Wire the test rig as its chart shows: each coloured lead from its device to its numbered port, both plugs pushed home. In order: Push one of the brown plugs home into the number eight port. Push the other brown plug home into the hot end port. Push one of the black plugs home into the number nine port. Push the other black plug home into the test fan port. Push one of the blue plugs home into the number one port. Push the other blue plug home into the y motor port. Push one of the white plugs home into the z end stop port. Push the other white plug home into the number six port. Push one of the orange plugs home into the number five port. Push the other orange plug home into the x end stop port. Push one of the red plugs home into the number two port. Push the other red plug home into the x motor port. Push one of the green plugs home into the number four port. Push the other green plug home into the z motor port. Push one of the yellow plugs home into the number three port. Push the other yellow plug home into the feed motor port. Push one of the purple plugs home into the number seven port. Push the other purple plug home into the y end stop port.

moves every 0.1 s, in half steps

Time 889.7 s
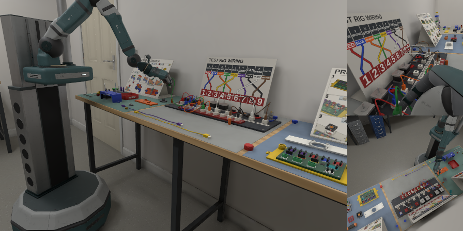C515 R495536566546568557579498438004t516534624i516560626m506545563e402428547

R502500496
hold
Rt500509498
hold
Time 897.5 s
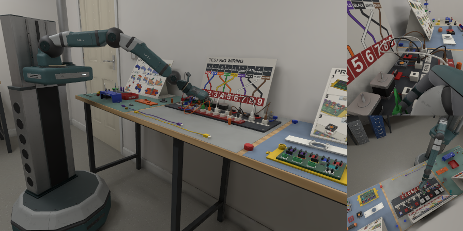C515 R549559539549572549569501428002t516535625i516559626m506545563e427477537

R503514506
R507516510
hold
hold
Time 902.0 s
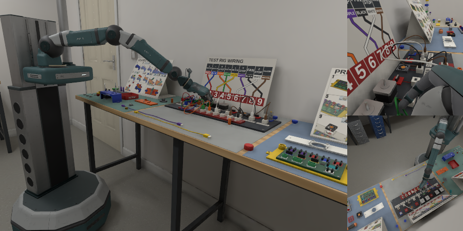C515 R550554540549572549569502428009t515530624i515564626m507544574e426474537

Rt500504500i500495500
Ri500495500
Rt500503500i500494500
Rt500504500i501494500
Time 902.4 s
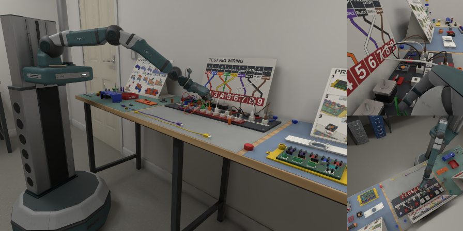C515 R550554540549572549569502428002t515534624i516558626m507544574e427474537

Ri501494500
Rt500504500i501494499
Rt500504500i501494499
R499502501t500504500i501495499
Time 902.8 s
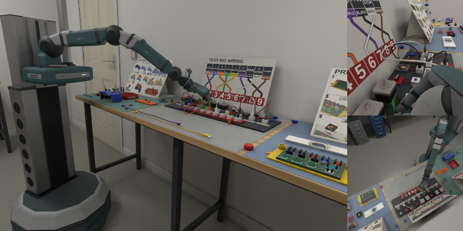C515 R550554539549572549569502428000t515538624i517553626m507544574e426474537

R499510501t500504500i501495499
R496520501t500505500i501495499
R496528501t500506500i500499500
R493536501t499505499i500496499
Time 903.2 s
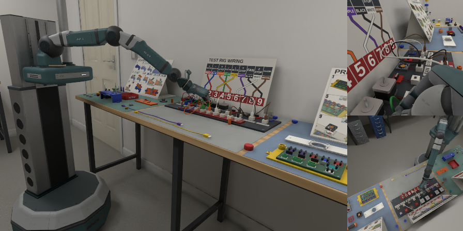C515 R550556540550572549569502428000t517540625i517552626m507544574e427475537

R493540501t499508497i501491497m500500498
R490548501t499511495i501487495m500500497
R493546504t499511496i502486495m500500497
Rt498511496m500500497
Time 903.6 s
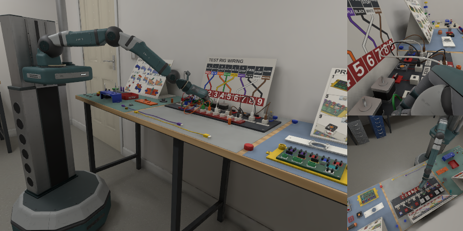C515 R549557539551571549569500428000t519541625i517552626m507544571e427476537

R497534503m500500497
R504520504m500500497
R505508506
R507500505m500500497
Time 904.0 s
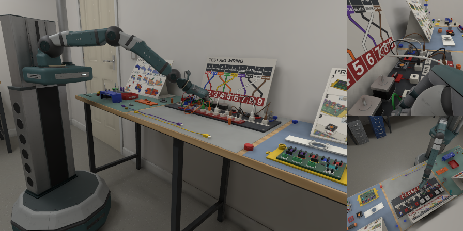C515 R549557539549572549569502428000t519541625i518552626m507544568e427475537

R507500505
hold
R503502503m500500497
hold
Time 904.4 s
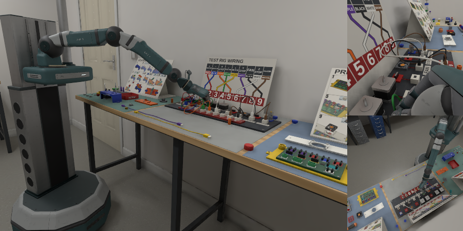C515 R550556539549572549569502428000t518541625i518552626m507544564e427475537

hold
R503500503t498506497i500492497m500500502
Rt498497499i499503499m500500506
Rt498491500i498511500m500500509
R499498501t498490500i498513499m500500508
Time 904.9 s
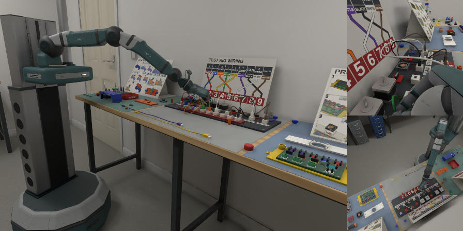C515 R550556540549572549569502428000t516539624i517554625m507543569e427475537

R489482491t499490500i498512499
R480462481500502500500t500495500i499505500
R475440476500504500500t500499500i500500501
R477436478500504500500
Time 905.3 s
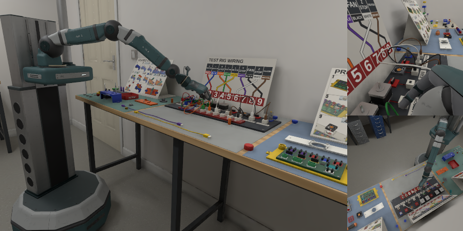C515 R547550537550572548568502427010t515530624i515565625m507544574e425466536

R481442482
R486456488500502500500
R493474493
hold
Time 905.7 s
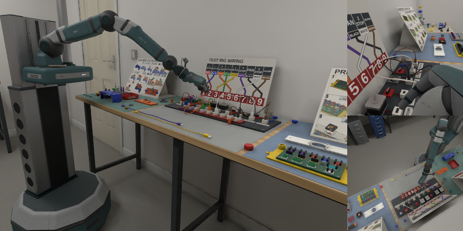C515 R544540534551572547567502426008t515530624i516563626m507544574e422457535

hold
hold
hold
B503500493
B510500479
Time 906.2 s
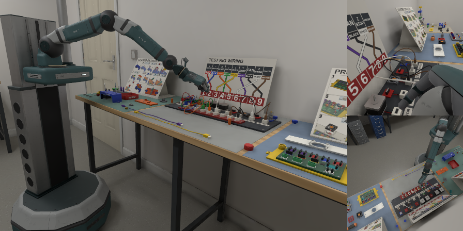C515 R544540533551572547567502425008t515530624i516563626m507544574e422457534

B517499463
R503504494 B524499449
R502502496 B528498438
R499498499 B533498430
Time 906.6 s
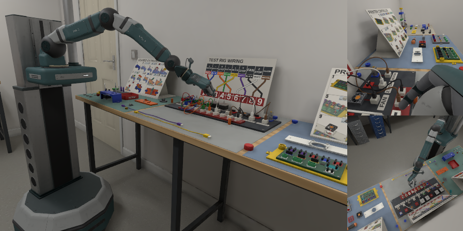C515 R548540500556572540556502417008t515530624i516563626m507544574e427457517

R499500496 B535498424
B536498424
B535497424
B532498429
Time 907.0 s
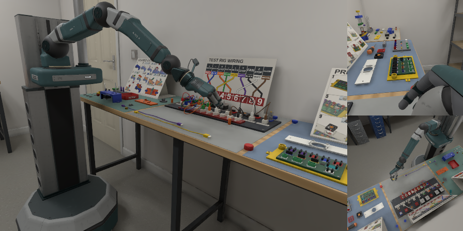C515 R544540445564572527537502407008t515530624i516563626m507544574e430457489

B528498439
R500500503500500500500 B523499451
B518499463
R500500503 B511499478
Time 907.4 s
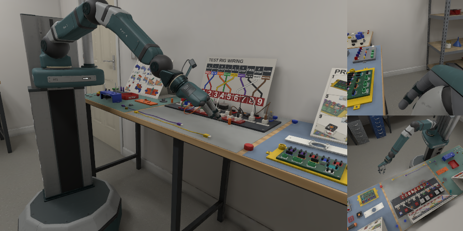C515 R535540409567572517523502403008t515530624i516563626m507544574e428457470

R500498503 B506500491
R501496504 B511500499
B525500501
B541500500
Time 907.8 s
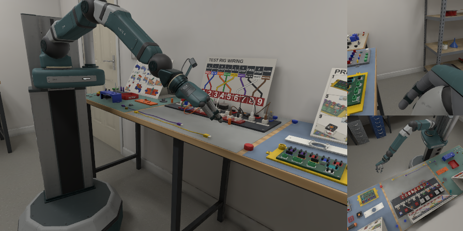C515 R536539403567572516521502402008t515530624i516563626m507544574e430457464

B552500499
B559500499
B562500499
B561500499
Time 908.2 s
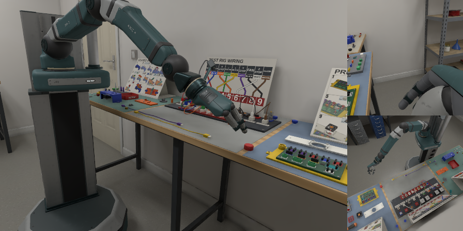C515 R548540382567572516521502402008t515530624i516563626m507544574e443457445

R500502500 B555500498
B544500499
B530500499
B515500500
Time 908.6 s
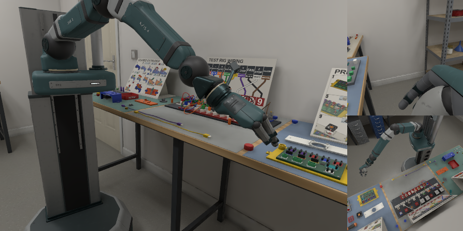C515 R558541366567572516520502402008t515530624i516563626m507544574e453457428

hold
hold
hold
hold
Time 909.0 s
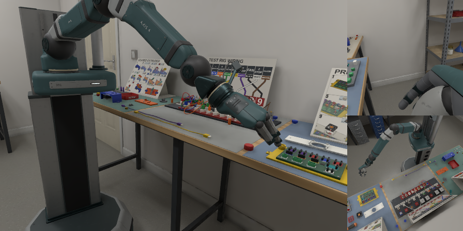C515 R559540365567572516521502402008t515530624i516563626m507544574e453457428

hold
hold
R497498511493494504500t500497500i500503499
R493498522487486507500
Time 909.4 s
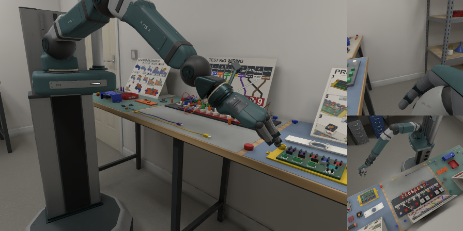C515 R558540366567573516522501402009t515530624i516563625m507544574e453457428

R492496535481480512500t500498500i500502500
R491494541478478512500
R491494544477476513500
R490494545475474515500
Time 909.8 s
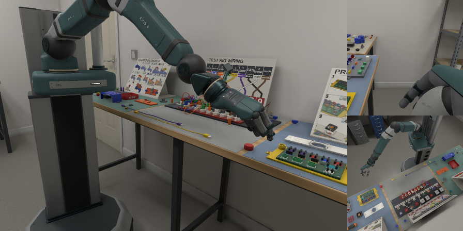C515 R556540373558580513536489407012t515528624i516566625m507544574e452451431

R490494545475474515500
R490496548475474515500
R490496548474474513500
R490496548474474513500
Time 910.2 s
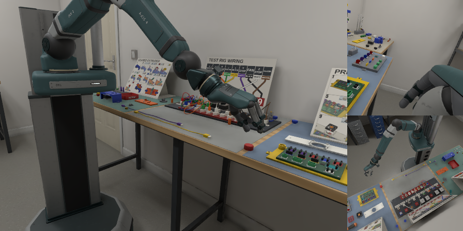C515 R553539382548587507554477419012t515528624i516566625m507544574e451445435

R491496546474474513500
R491496546474474513500
R490498548474474513500
R490496548474476513500
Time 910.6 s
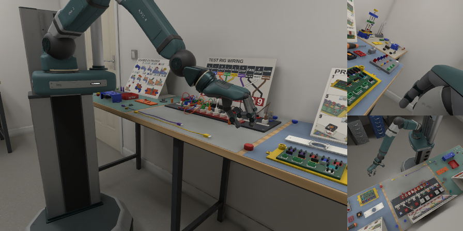C515 R550538391540592498570468436012t515528624i516566625m507544574e450441439

R490498548475476512500
R490498548474476513500
R488498546474474513500
R490496548473474512500
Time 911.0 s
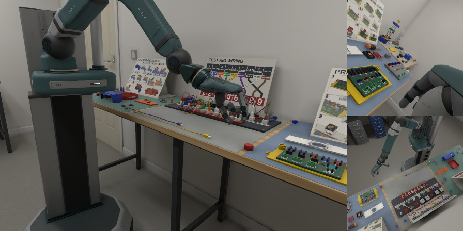C515 R547538400533593487582464456012t515528624i516566625m507544574e449437443

R490496548474474510500
R490498548474476510500
R488498546474476510500
R488498546471474510500
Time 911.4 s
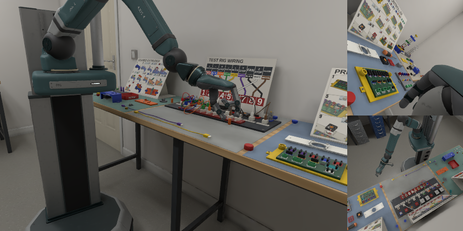C515 R545537408530592474591464478012t515528624i516566625m507544574e448433448

R488498546473474509500
R488500546473476509500
R488498546473476509500
R487498545473474509500
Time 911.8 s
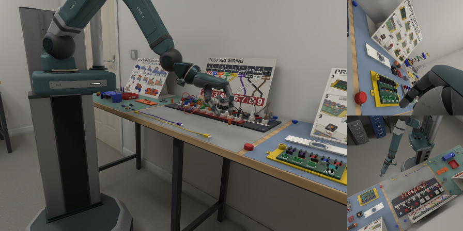C515 R542537417531587461595467502012t515528624i516566625m507544574e446430452

R485500546473474509500
R487500545471474507500
R487502545471474507500
R487504545471476507500
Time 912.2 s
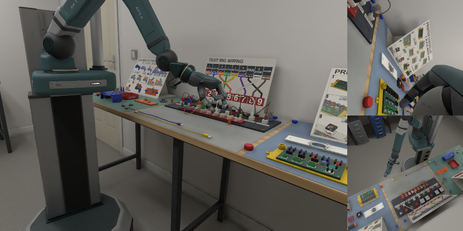C515 R539537426534579450594475525012t515528624i516566625m507544574e445428456

R487510545473476506500
R487516545472476505500
R487530545472476505500
R487544545470476506500
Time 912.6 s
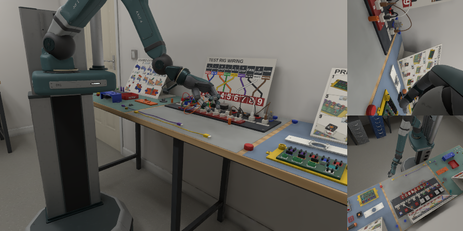C515 R536540434541569441588486545012t515528624i516566625m507544574e447428460

R487558542472476505500
R487568539474478505500
R490564531480484502500
R492552524486488502500
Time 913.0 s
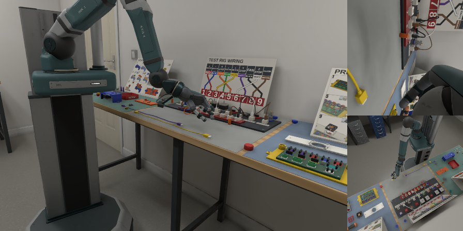C515 R534552442549559436580498559012t515528624i516566625m507544574e454436462

R495530513493494501500
R498510504497498500500
hold
hold
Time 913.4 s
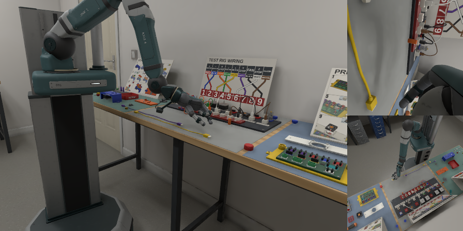C515 R534555443551557435579500562012t515528624i516566625m507544574e457439462

R497528503t500499500i499502500
R496554504
R496564504
R497552503500500500500
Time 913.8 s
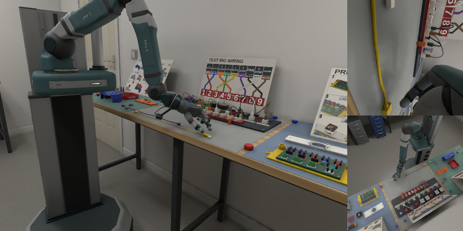C515 R533564443551557436579500562013t515527624i515567625m507544574e461446461

R499530501
hold
hold
Rt501504500i501495500
hold
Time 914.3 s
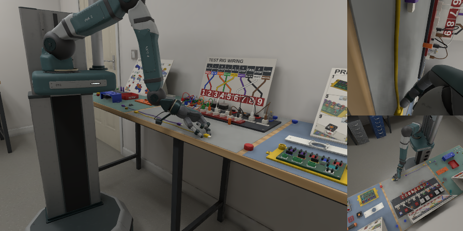C515 R533567444551557436579500562013t514527624i515567626m507544574e463449461

Rt501505500i501494500
R500504500t501504500i501493499
Rt501504500i501493499
Rt501504500i501493499
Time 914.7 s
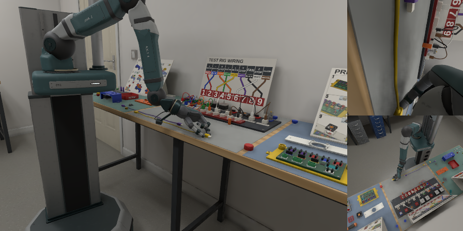C515 R533567444551557436578499562007t514532624i515564626m507544574e463449461

R497504500t501504500
Rt501504500i501493499
Rt501503499i501493498
Rt502509497i502487496m500500498
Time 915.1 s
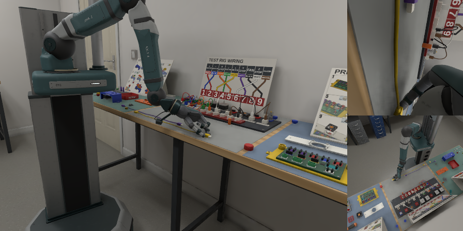C515 R533567444551557436578499562004t514534625i515562626m507544574e463449461

Rt502515494i503481493m500500497
Rt502516494m500500497
R499500499t502515495i503481493m500500497
R499480499m500500497
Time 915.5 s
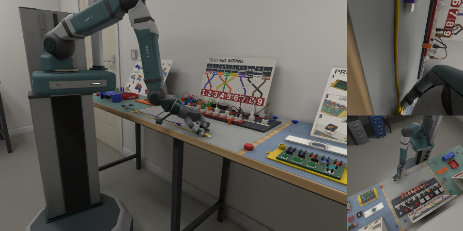C515 R533567444551557436578499562002t515536624i515561626m507544570e463449461

R499452499501502501500m500500497
R499426499510506499500t501510497i502486496m500500497
R499414499518510499500t501506498i502491497m500500497
R500422497524514500500m500500497
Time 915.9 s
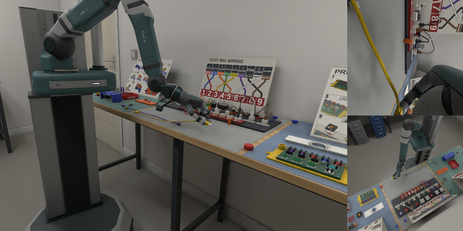C515 R533553444548562439581494558003t515534624i516560626m507544566e456438462

R502434496528516498500m500500497
R502444496530518497500i501492498
R502448496530518497500m500501498
R500454497527518497500
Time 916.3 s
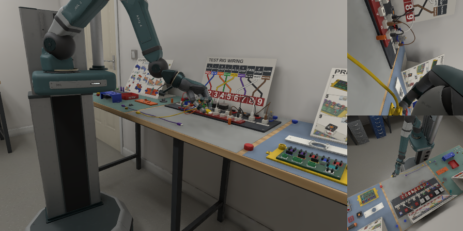C515 R533542444542574447588482545004t515534624i516560626m507545563e447428463

R500460497524516497500
R500468497520512498500
R501476499514510498500
R500486500
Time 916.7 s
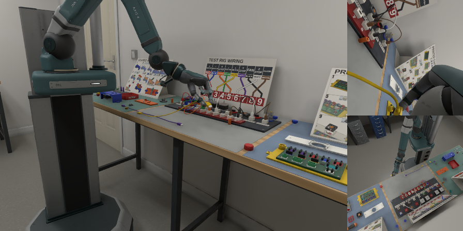C515 R533536444539580454591476535004t515534624i516560626m507545563e442424463

hold
R500500500500500500500
hold
hold
hold
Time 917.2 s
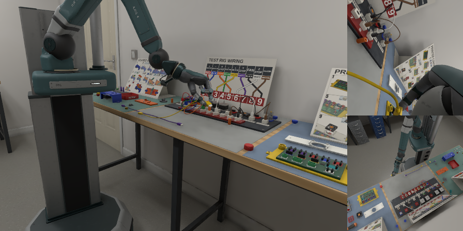C515 R533536444539580454591475534004t515534624i516560626m507545563e442423463

B495500500
B486500500
B473500500
B461500500
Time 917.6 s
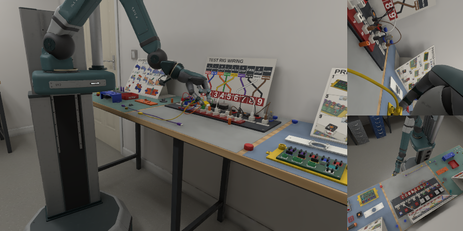C515 R531536448539580454591475534004t515534624i516560626m507545563e439423467

B450500500
B442500500
B436500501
B432500501
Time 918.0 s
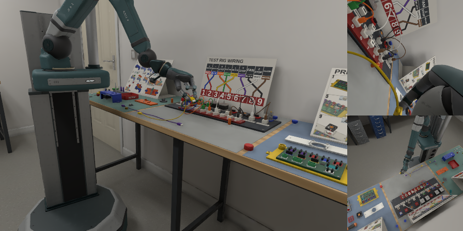C515 R518536467539580454591475534004t515534624i516560626m507545563e427423487

B431500500
B432500500
B436500500
B442500500
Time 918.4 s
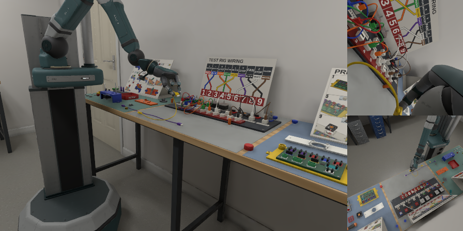C515 R503536491539580454591475535004t515534624i516560626m507545563e412423510

B450500500
B460500500
B472500500
B485500500
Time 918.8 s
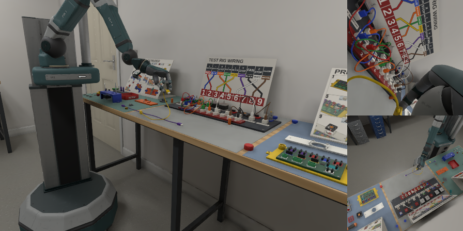C515 R494535505539580454591475535004t515534624i516560626m507545563e403423524

hold
hold
hold
hold
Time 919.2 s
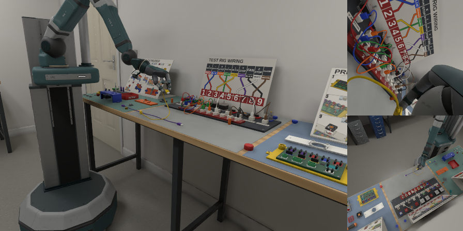C515 R493536506539580454591475535004t515534624i516560626m507545563e402423525

hold
hold
R507500502510504499500
R515498505517510498500
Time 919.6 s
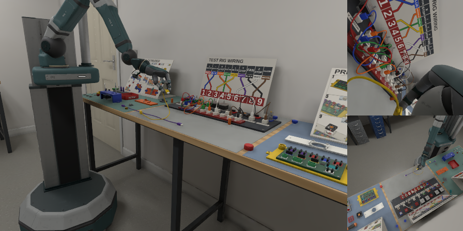C515 R494536506539581455591475533004t515534624i516560626m507545563e402424525

R524498508526514498500
R529498508530516497500
R531498510534518496500
R531498510534520496500
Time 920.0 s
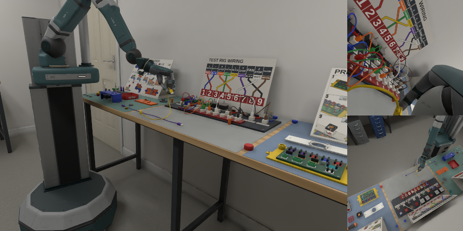C515 R499536509536588468593468517004t515534624i516560626m507545563e404425525

R531498510534520496500
R531498510534520496500
R532498511534520496500
R532498511534520496500
